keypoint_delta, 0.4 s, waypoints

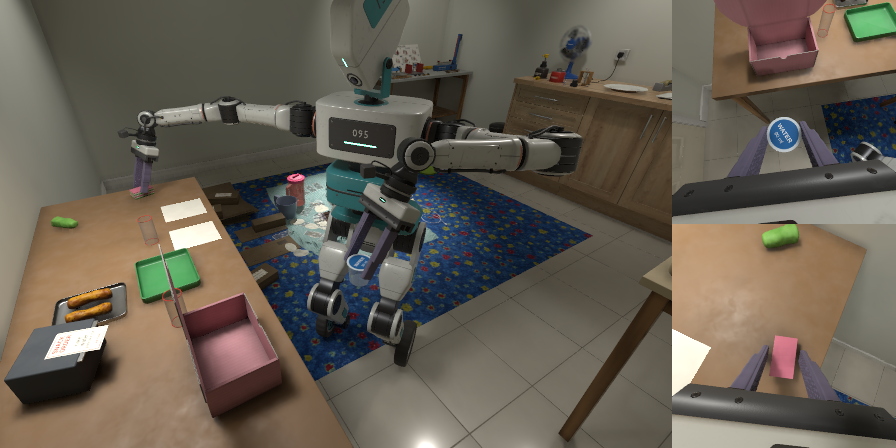R -746 587 1198, -25 93 -28, -74 0 67, 56. L 52 470 585, -40 88 -23, -50 0 86, 57. Base. Camera 622, 0 53 85, 100 -1 0

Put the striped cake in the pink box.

R500512500495500504504499497 L500500500502499495498499503 B500500500
